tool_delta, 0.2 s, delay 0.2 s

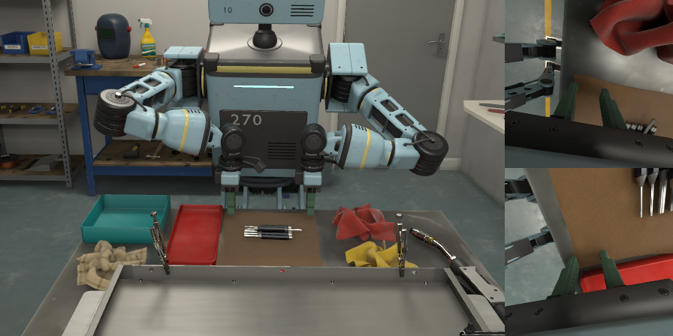R -54 634 1317, 0 100 0, -3 0 -100, 34. L 170 632 1315, 0 100 0, -6 0 -100, 35. Base. Camera 659, 0 36 93, 100 -1 0

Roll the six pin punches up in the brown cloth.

R500500507 L500500507500500497500 B500500500
